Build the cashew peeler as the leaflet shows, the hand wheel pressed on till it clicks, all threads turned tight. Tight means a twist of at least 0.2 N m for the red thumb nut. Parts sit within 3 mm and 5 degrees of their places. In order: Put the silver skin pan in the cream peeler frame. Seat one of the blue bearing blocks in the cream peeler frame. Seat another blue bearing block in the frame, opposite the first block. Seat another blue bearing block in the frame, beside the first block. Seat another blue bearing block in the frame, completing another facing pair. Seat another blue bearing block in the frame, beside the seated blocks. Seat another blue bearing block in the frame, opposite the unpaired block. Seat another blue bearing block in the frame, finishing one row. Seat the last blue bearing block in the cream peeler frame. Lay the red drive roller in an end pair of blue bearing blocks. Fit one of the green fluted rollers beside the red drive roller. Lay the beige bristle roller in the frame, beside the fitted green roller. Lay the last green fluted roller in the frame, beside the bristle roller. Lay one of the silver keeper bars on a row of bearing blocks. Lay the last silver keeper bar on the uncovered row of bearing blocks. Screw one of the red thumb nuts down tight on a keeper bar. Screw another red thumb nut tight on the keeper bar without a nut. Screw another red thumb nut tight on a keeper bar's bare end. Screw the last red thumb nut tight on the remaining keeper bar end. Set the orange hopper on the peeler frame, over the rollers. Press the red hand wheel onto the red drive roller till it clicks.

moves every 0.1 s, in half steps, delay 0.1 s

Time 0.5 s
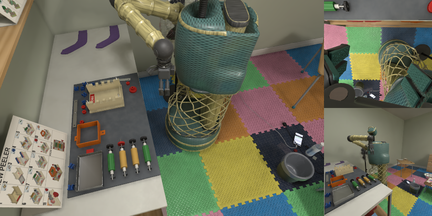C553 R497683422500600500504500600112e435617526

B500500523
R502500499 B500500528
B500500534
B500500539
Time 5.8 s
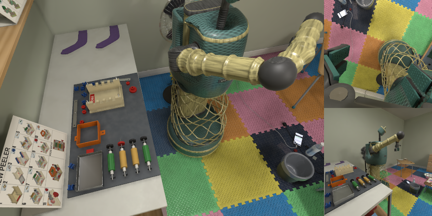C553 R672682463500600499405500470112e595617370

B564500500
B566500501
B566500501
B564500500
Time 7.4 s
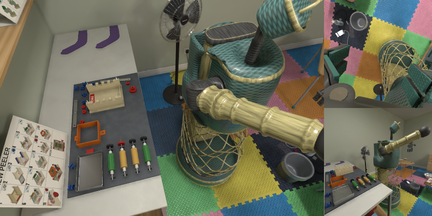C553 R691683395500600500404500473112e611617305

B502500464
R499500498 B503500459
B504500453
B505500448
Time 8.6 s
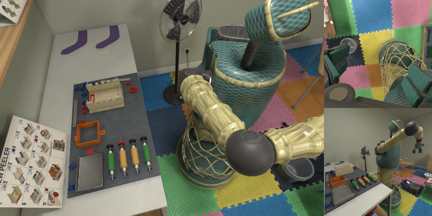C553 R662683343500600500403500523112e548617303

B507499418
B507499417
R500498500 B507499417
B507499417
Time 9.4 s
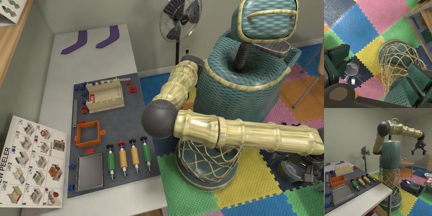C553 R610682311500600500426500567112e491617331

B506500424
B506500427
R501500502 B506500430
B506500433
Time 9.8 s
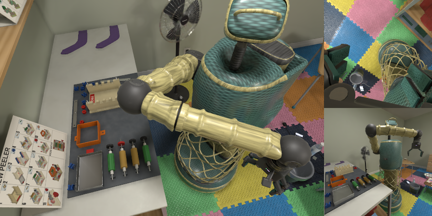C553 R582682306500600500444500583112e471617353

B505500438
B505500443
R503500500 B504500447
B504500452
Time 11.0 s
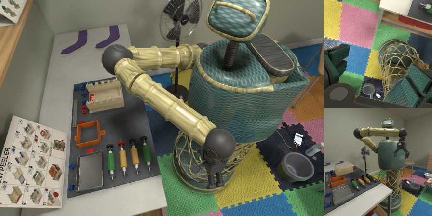C553 R537683312500600500479500598112e452617397

hold
hold
hold
hold
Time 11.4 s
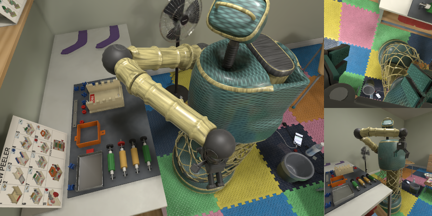C553 R537683312500600500479500598112e452617397

hold
R499500498
R495502494497502500500
R493504488494504499500
R489506483492506499500e498492510
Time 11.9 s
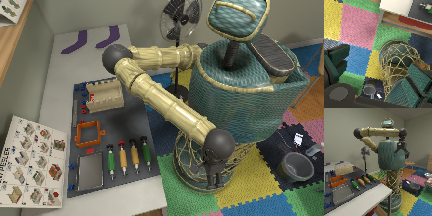C553 R537683310500600498480501598112e452617397

R485508479489508499500e497488513
R483508476486510499500e494492515
R477508469483510498500e494492518
R472508466482510497500e494490521
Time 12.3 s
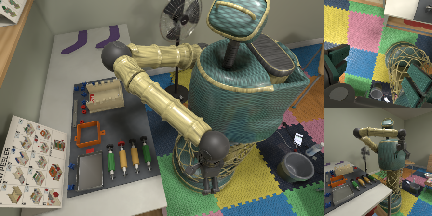C553 R533685305500599490486510598112e451615399

R467506463479512497500e492488522
R464506460477512498500e492486525
R460504458475512498500e492488528
R453500456472514497500e490486532
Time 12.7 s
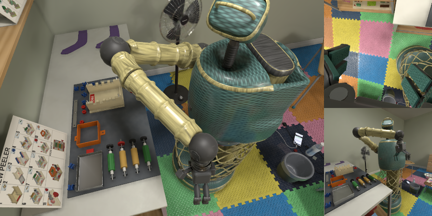C553 R525687295501596472496528596112e449612405

R450496455471512496500e491484533
R448496455469510494500e491482536
R444492458468510495500e490482539
R441486460466508494500e490482539
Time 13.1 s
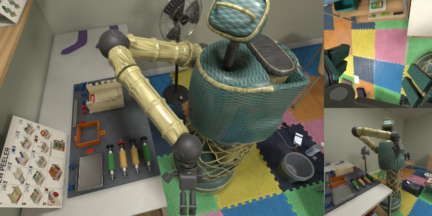C553 R515686286501589454505546589112e448610410

R440482464466506494500e491480543
R439478470466504494500e493480545
R440476474465500492500e491482546
R441472481467498491500e492480548
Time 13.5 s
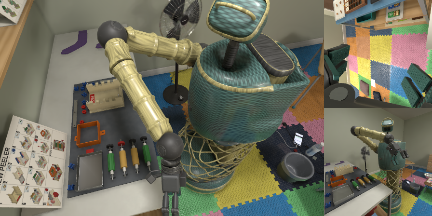C553 R500681278504572431511568572112e446605421

R444470492470496491500e494480549
R448470499470492491500e495482551
R451472507472488492500e495482551
R450472515475486492500e495484551
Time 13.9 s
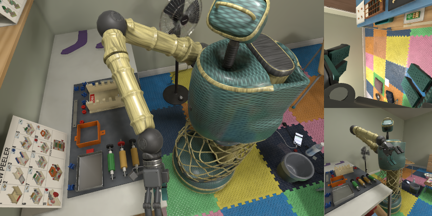C553 R488675277513555418512581557112e445600432

R451476522478484492500e497486549
R452486529482482494500e498486545
R448496535486480496500e500488538
R447510536494478499500e502490527
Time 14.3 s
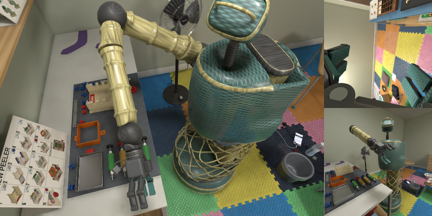C553 R479672282525544413510588547112e444597440

R445526534503480503500e503490516
R444536533508482506500e505492506
R444542533510484510500e506494501
R440548537515486511500e506494498
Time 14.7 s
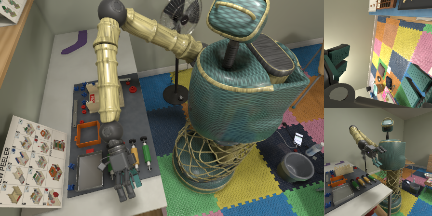C553 R466678290536546419500587550112e444596444

R436552539520488512500e506494495
R436556545523490512500e505494493
R433558550526490512500e505492493
R429556556527492514500e506494492
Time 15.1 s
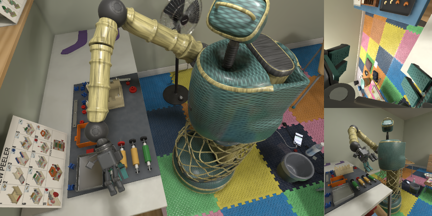C553 R452690300538561430488578561112e445596445

R426556561530494514500e508494494
R426552564531496516500e506494492
R425548567531498516500e506492492
R422544569533500515500e506492492
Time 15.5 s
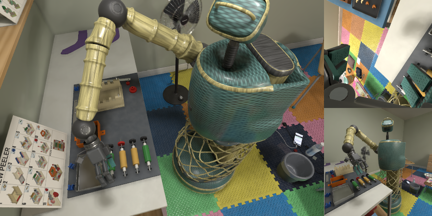C553 R435702314533578447477561576112e445595444

R422538569531502516500e506492492
R425532569531502516500e506492492
R428528570531504516500e506494492
R431522567528506516500e506494492
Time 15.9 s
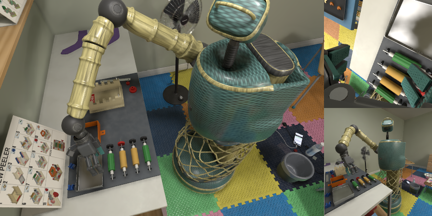C553 R416711332522592469472537589112e446595444

R434516562525506515500e506494492
R439512558525506515500e506494492
R445510556523504515500e506496492
R450506549520504512500e505496493
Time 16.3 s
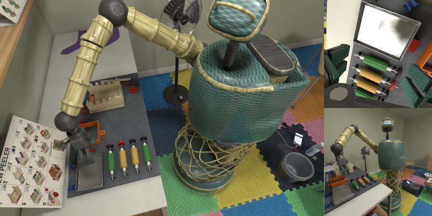C553 R401714345510598485473517595112e446594444

R456502544517506512500e503496495
R464502538516506510500e503496495
R470500530512504508500e503498495
R477498522508502506500e503498495
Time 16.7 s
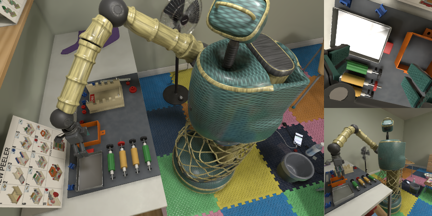C553 R393714354503600496476505597112e446594443

R483498517507502505500e502498496
R492500509505502503500e500498497
R497500503e500500497
hold
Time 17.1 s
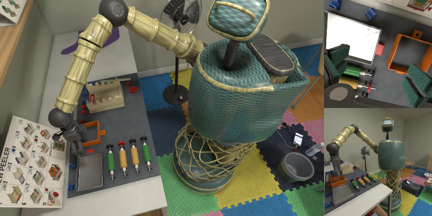C553 R390714357500600500478500597112e447593443

hold
hold
R498522501500500500460
R498546504500500500460
R497562503500500500460
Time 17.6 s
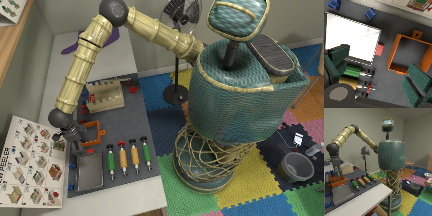C553 R390716357500600500478500597107e446594442

R498564501500500500463
R500554500e484528490
R500540500e488522495
R498522501e495510497
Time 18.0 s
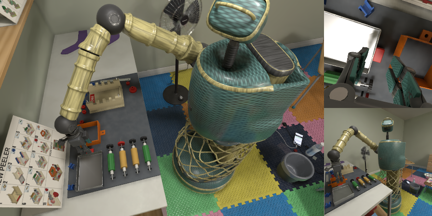C553 R389729357501600500478500597050e442601439

Re499502498
hold
hold
R501512502
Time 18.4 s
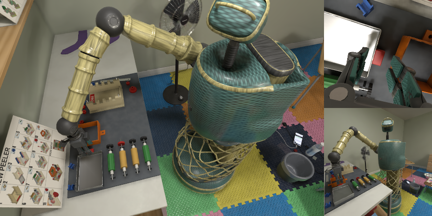C553 R389732357500600500478500597050e442602439

R503526500
R502538499501498502500
R499542498
R500536500e488522495
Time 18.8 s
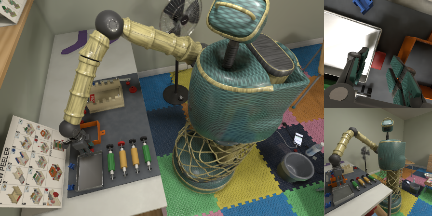C553 R389739357500600501477499597050e440605436

R500528500
R500514500
hold
hold
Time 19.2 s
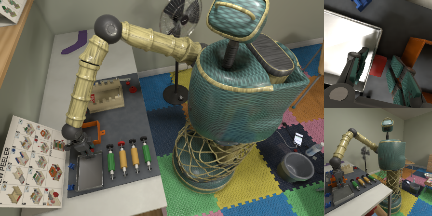C553 R389743357500600501477499597050e439608435

hold
R500500500498500501466
hold
hold
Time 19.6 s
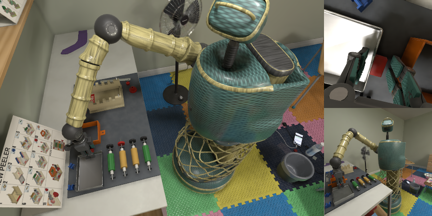C553 R389743357499600500477500597043e439608435

hold
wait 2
R501496502
R500476503502498499500
R497450503500492500500
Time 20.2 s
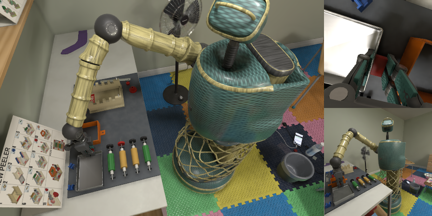C553 R389743358499600500477500597026e439607436

R488426510497482500500
R478416526499474498500
R459426544499470498500e494488572
R445442556499468498500e485504580
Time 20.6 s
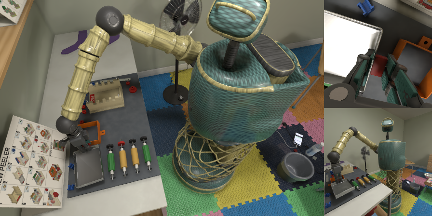C553 R387729361499600500464499593026e441601443

R434462567499466498500
R430474573498466501500
R429482574498468501500
R429482574500468500500e481530562
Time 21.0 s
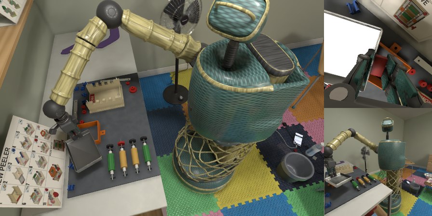C553 R373720375500600500441500581026e437604459

R429482574500468500500e481534559
R429482574498466501500
R430482573498466501500
R430482573500468500500
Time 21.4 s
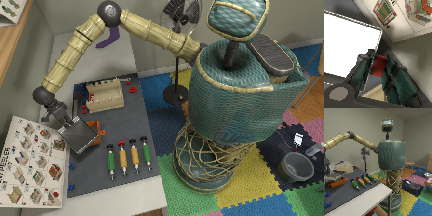C553 R357716391500600500422500563026e434611471

R429482571500468500500
R429484571500468500500e485540535
R430482573500468500500
R430482576498466501500
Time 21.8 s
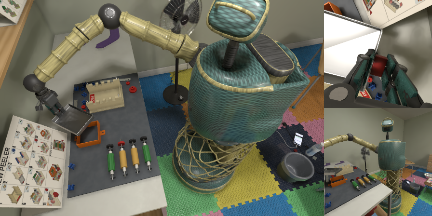C553 R341712407500600500409500541026e431618479

R429482574498466501500
R432488571500468500500
R432506569500468500500
R437530562501468502500
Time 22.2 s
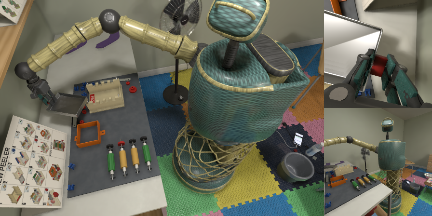C553 R325709424500600500401500516026e427627483

R451560548501468502500e479568497
R469580531501468502500e480568498
R483586517500470500500e485562497
R492576506500474500500
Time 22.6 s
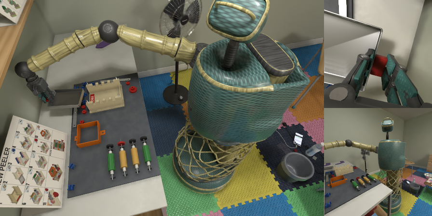C553 R313723435500600500401500488026e422644482

R497560500500482500500
R502542499500490500500
R503522497500494500500
R502504499
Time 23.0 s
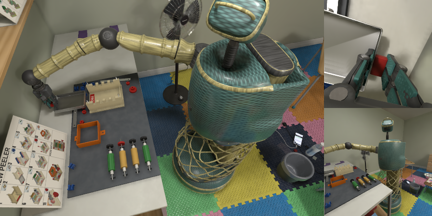C553 R312736436499600500403499475026e421649482

hold
hold
hold
hold
R502496499
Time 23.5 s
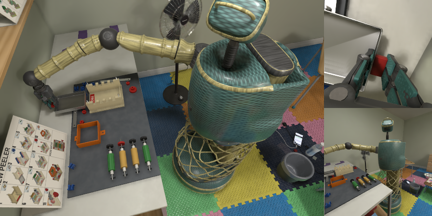C553 R312736436499600500403499475026e421649482

hold
R503496500500500497500
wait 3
R503498500
R507498502
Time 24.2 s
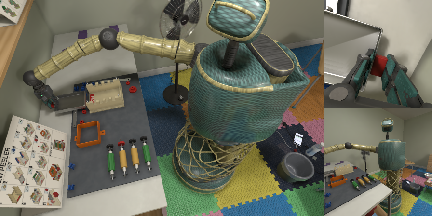C553 R312735436500600499403500475026e421650481

R511498504500500497500
R512498505
R513498503
R513496503
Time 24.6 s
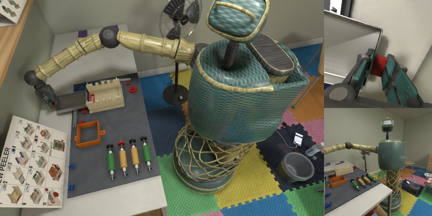C553 R314736437500600499403500475026e422648483

R513496503
R513498503
R511498501
R511498501
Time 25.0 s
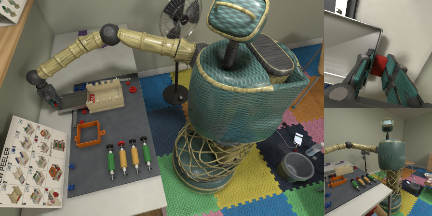C553 R317736438500600500403500475026e422646486

R500498500
hold
hold
hold
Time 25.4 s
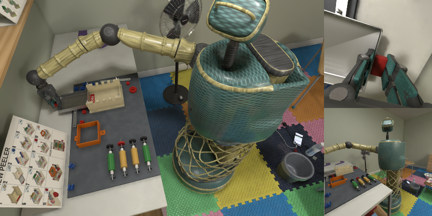C553 R317736438501600499403501475026e422646486

hold
hold
R504496502502502499500
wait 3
R502498499
R496498495
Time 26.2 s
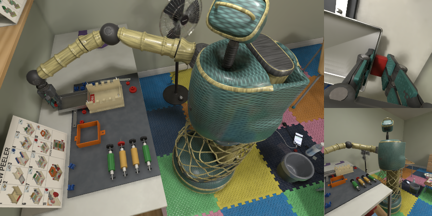C553 R317736438500600500403500475026e423645487

R492496494
R491498492
R492498494
R493498495
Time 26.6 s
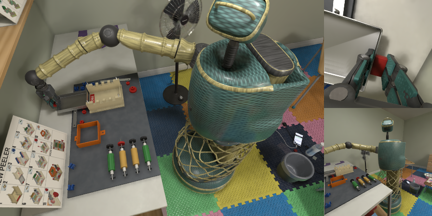C553 R315735437501600500403501476026e422647484

R502498499
R510498502
R513496503
R514496501
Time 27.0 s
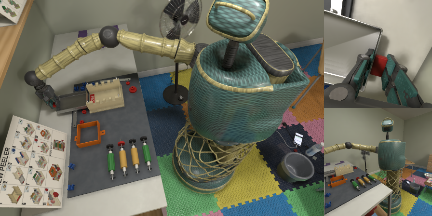C553 R315736437501600500403501476026e422647484

R513498500
R511498501
R511496504
R513496503
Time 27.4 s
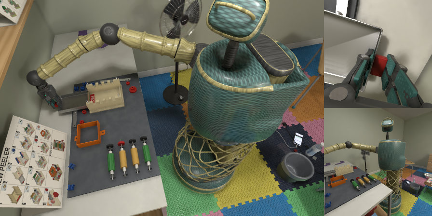C553 R318736437500600500403500476026e423645486

R508498501
hold
hold
hold
